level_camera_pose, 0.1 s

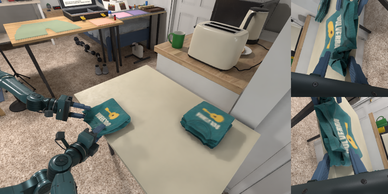R -174 528 366, 31 36 88, 33 -91 26, 42. L -263 526 469, 93 36 8, -33 91 -26, 42. Base. Camera 553, 2 67 74, 100 -3 0
R456632342531536588533409526042 L434632367593536508467591474042 B500500500

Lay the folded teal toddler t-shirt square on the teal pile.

R456631341531536588533409526032 L434631367593536508467591474032
